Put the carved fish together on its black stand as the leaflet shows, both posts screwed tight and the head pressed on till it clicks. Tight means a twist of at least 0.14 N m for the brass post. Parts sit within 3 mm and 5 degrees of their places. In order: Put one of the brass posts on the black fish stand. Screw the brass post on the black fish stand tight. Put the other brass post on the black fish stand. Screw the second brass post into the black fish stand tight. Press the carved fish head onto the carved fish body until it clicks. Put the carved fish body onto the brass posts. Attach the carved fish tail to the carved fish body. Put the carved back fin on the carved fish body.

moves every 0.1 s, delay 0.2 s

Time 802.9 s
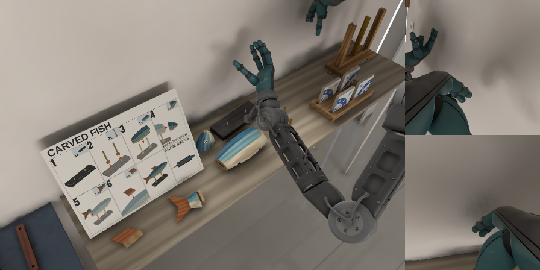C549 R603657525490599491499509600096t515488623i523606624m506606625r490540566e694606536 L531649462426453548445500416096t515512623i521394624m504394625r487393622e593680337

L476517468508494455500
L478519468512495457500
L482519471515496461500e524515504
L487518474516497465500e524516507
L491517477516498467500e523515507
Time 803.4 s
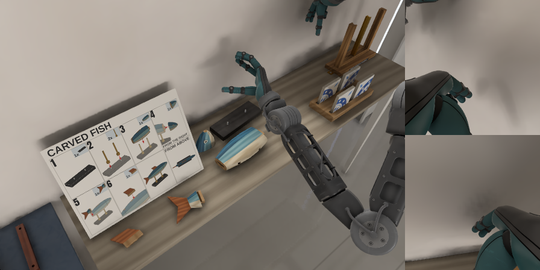C549 R603657525490599490499509600096t515488623i523606624m506606625r490540566e694606536 L520659447409510540468542415096t515512623i521394624m504394625r487393622e605685335

L495516478516499469500e522511507
L498516477515500472500e523510505
L501518476513500475500e524508503
L504519474511499477500e525506502
L506520472508499479500e526503500
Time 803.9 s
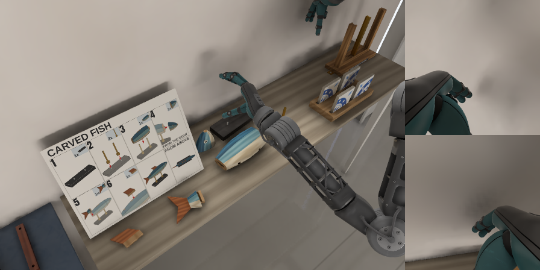C549 R603657525490599490499509600096t515488623i523606624m506606625r490540566e694606536 L518671433428550548508575434096t515512623i521394624m504394625r487393622e618691338

L508521469506499482500e527500498
L509521467504498485500e528498497
L511521467502498487500e528496496
L512520468501499489500e527494496
L513517469500499490500e525492496
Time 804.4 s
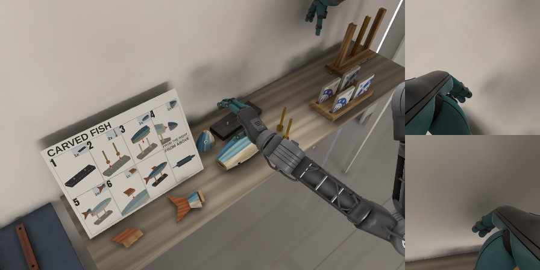C549 R603657525490599490499509600096t515488623i523606624m506606625r490540566e694606536 L523681418444564552533575442096t515512623i521394624m504394625r487393622e632691337

L512513472500499492500e522492496
L512511475500499494500
L510509479499499495500
L509506483499500496500
L507504487500500496500
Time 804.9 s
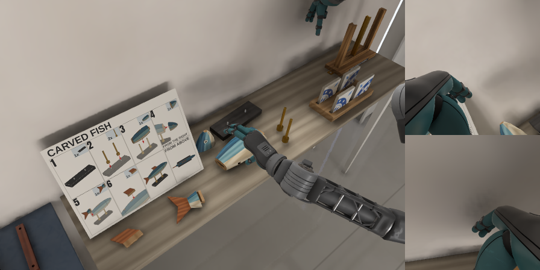C549 R603657525490599490499509600096t515488623i523606624m506606625r490540566e694606536 L530689403453572551545569444096t515512623i521394624m504394625r487393622e644687335

L505503490
L503502494
hold
hold
hold
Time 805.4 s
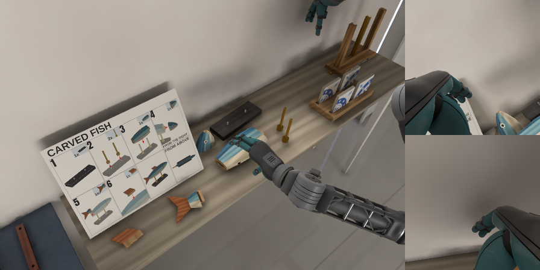C549 R603657525490599491499509600096t515488623i523606624m506606625r490540566e694606536 L533691397456574551548567443096t515512623i521394624m504394625r487393622e648686335

hold
R499502498499500501500
R498504495496500502500
R497507492494499502500
R497510488491499503500e503506503
R495512484488500505500e504505503
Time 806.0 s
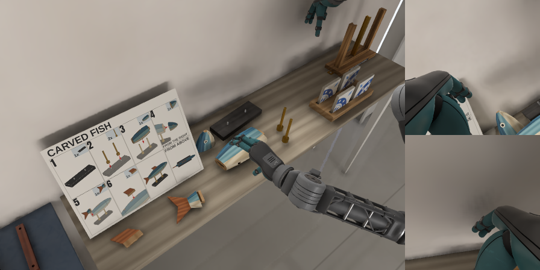C549 R602658523488598486498514599096t515488623i523606624m506606625r490540566e694608536 L533691397456574551548567443096t515512623i521394624m504394625r487393622e648686335

R494514480485501506500e505507504
R493515476483501507500e505511505
R493514471480501508500e507513506
R493511467477502509500e507515506
R493508465474504509500e510516507
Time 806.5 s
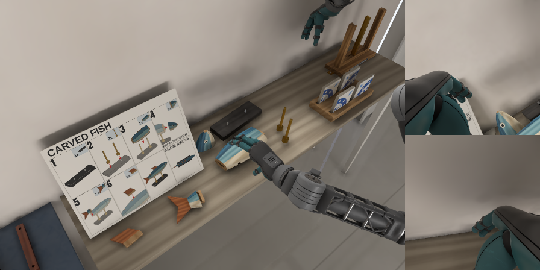C549 R598666507475586455495546589096t515488623i523606624m506606625r490540566e697612538 L533691397456574551548567443096t515512623i521394624m504394625r487393622e648686335

R492505463471506510500e510519507
R492500462468508510500e512518507
R492494463465509509500e511520506 L500500500
R492488466464511509500e513522506
R492483471462514508500e516522506
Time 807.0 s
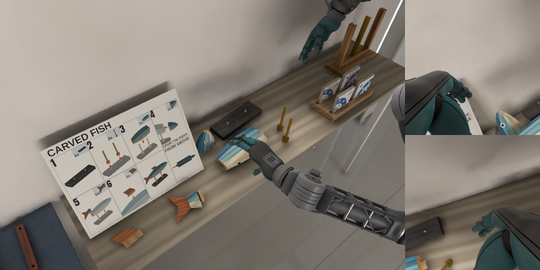C549 R592664486454542422493586550096t515488623i523606624m506606625r490540566e702622542 L533691397456574551548567443096t515512623i521394624m504394625r487393622e648686335

R492477477459516507500e516524505
R492473485457518505500e516524504
R491471495456520504500e517525503
R491470506455521502500e517525502
R492470516453523500500e518525501
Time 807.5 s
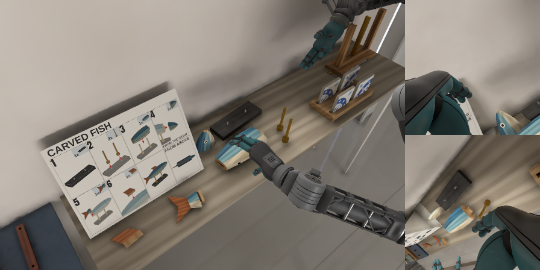C549 R587648478427477436488597479096t515488623i523606624m506606625r490540566e710634544 L533691397456574551548567443096t515512623i521394624m504394625r487393622e648686335

R493474525452524498500e517523500
R493478532450524497500e514525498
R494483538448524495500
R496489540446523494500
R499496541445522494500
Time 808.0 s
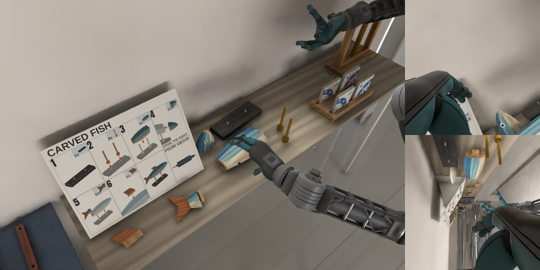C549 R583636494411454502470553421096t515488623i523606624m506606625r490540566e717645544 L533691397456574551548567443096t515512623i521394624m504394625r487393622e648686335

R501503539443520494500
R503509535442519494500e500522493
R505514529442518494500e498518494
R507518524443517495500e497518493
R509523518445517495500e496519492
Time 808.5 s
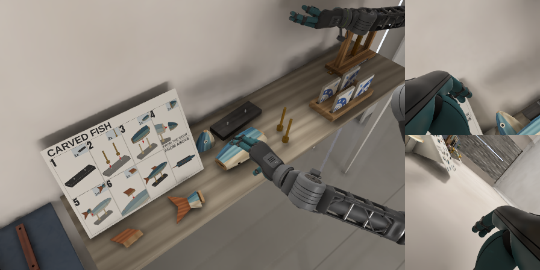C549 R584641518424512564437461433096t515488623i523606624m506606625r490540566e719656541 L533691397456574551548567443096t515512623i521394624m504394625r487393622e648686335

R511525512447517496500e496518492
R513527507449517496500e496517492
R515528502453517495500e496516492
R517528497457517494500e496515492
R518527494460517494500e497514492
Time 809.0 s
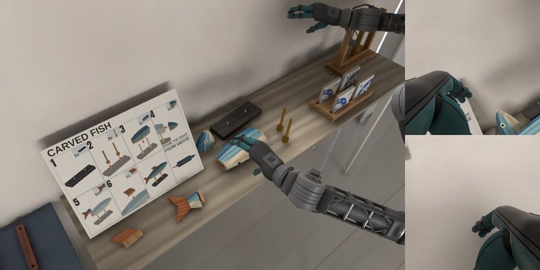C549 R591656522444569546424436503096t515488623i523606624m506606625r490540566e717666536 L533691397456574551548567443096t515512623i521394624m504394625r487393622e648686335

R519525492464517494500e497513492
R519522491468516493500e497512492
R518519490472514493500e497510493
R517516489476513493500e498509494
R517514490480512494500e498508494
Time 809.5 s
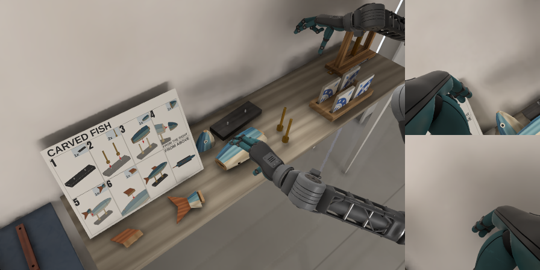C549 R603671515462593502429470564096t515488623i523606624m506606625r490540566e715673532 L533691397456574551548567443096t515512623i521394624m504394625r487393622e648686335

R515512491483510494500e499507495
R513510492486509494500e498506496
R510507493489507495500e498504497
R508504495492505496500
R505503497495503498500
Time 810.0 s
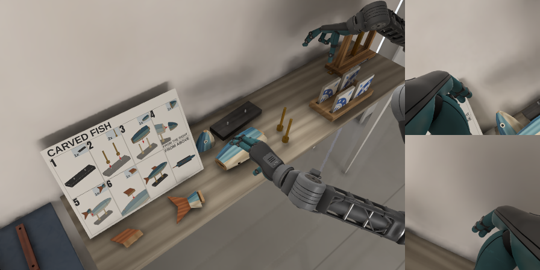C549 R610676510469594483439494579096t515488623i523606624m506606625r490540566e715676529 L533691397456574551548567443096t515512623i521394624m504394625r487393622e648686335

R503502498497502499500
hold
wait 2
R499499500 L500499500
R500495500e500494501 L500495500e500493498
R500490500e501488501 L500490500e500487498
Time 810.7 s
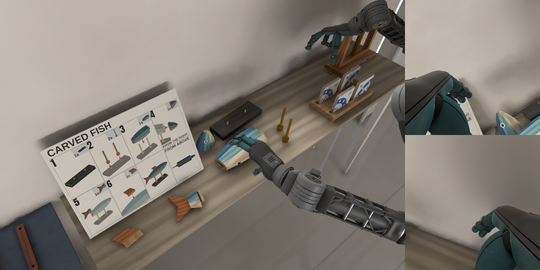C549 R612677509471593479442500582096t515488623i523606624m506606625r490540566e715677529 L533691397456574551548567443096t515512623i521394624m504394625r487393622e648686335

R500484500e501483500 L500484500e500483500
R500480501e499480500 L500479500e500480500
R500475500e498478500 L500474500e499478498
R500475500e498478501 L500475500e499478498
R500478500e499479500 L500478500e499479499
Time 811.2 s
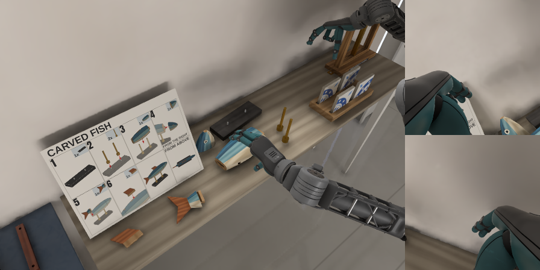C549 R612669509471593479442500582096t515488623i523606624m506606625r490540566e714668529 L533683397456574551548567443096t515512623i521394624m504394625r487393622e647676334

R500480500e500480500 L500480500e500480500
R500479500e499480500 L500480500e500480500
R500480500e500480500 L500481500e500481501
R500480500e500480500 L500480500e500480500
R500481500e500480500 L500481500e500480500
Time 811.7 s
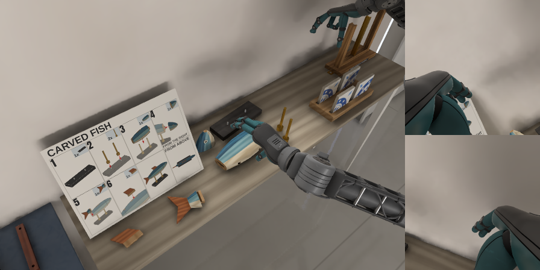C549 R612657509471593479442500582096t515488623i523606624m506606625r490540566e714657529 L533671397456574551548567443096t515512623i521394624m504394625r487393622e647665333

R500481500e500480500 L500480500e500480500
R500481500e500480500 L500480500e500480501
R500480500e500480499 L500480500e500480501
R500480500e500480500 L500480500e500480501
R500480500e500480500 L500481500e500480500
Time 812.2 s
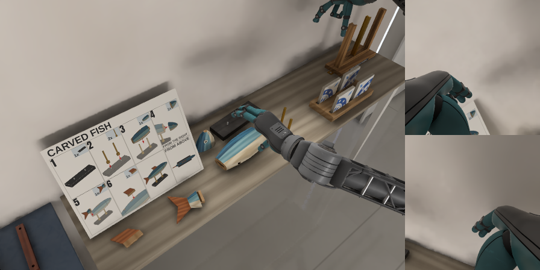C549 R612646509471593479442500582096t515488623i523606624m506606625r490540566e714646529 L533660397456574551548567443096t515512623i521394624m504394625r487393622e647654333

R500480500e499480500 L500480500e499480500
R500480500e500480500 L500481500e500480500
R500483500e501481499 L500483500e500481501
R500488500e503484499 L500488500e501484503
Re502491499 L500494500e501491502
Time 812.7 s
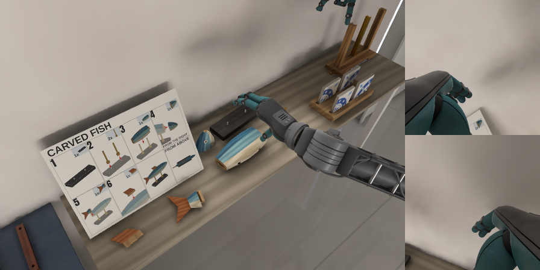C549 R612634509471593479442500582096t515488623i523606624m506606625r490540566e714635529 L533648397456574551548567443096t515512623i521394624m504394625r487393622e647644334

R500499500 Le500497500
hold
hold
hold
hold
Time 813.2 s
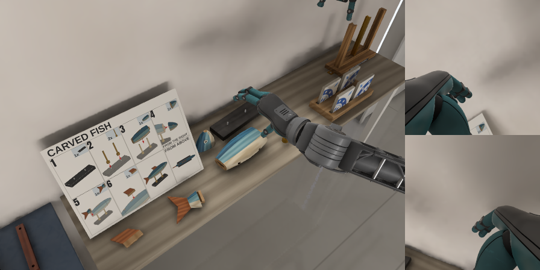C549 R612633509471593479442500582096t515488623i523606624m506606625r490540566e715633529 L533647397456574551548567443096t515512623i521394624m504394625r487393622e648641334

B500500503
B500501510
B500502520
B500503530
B500504538
B500505546
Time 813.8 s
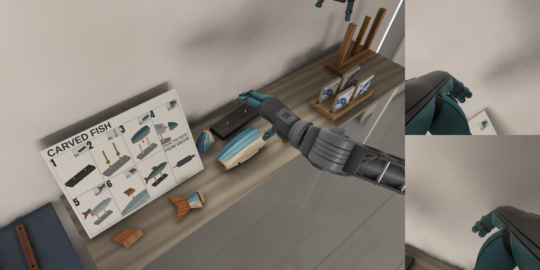C549 R606633505472593478438500578096t515488623i523606624m506606625r490540566e708633530 L533647388454574548551567446096t515512623i521394624m504394625r487393622e652641332

B501506554
B501507561
B501508567
B502508572
B503508576
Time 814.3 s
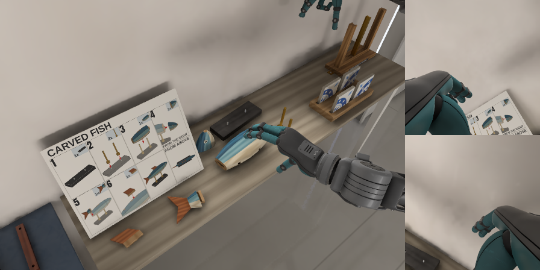C549 R589633488476593473424500566096t515488623i523606624m506606625r490540566e681633531 L539647360445574539560567456096t515512623i521394624m504394625r487393622e668641325

B503508579
B503509581
B504509582
B505508581
B505507579
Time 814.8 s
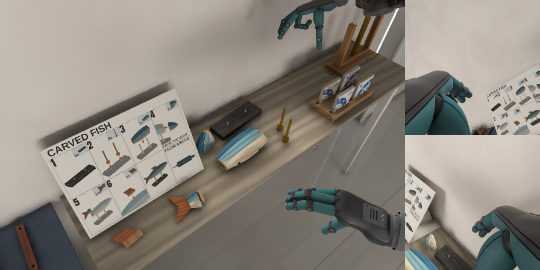C549 R569633455486593467409500541096t515488623i523606624m506606625r490540566e643633523 L558647318436574522570567476096t515512623i521394624m504394625r487393622e691641323

B505507576
B505507572
B505506567
B505504562
B505503555
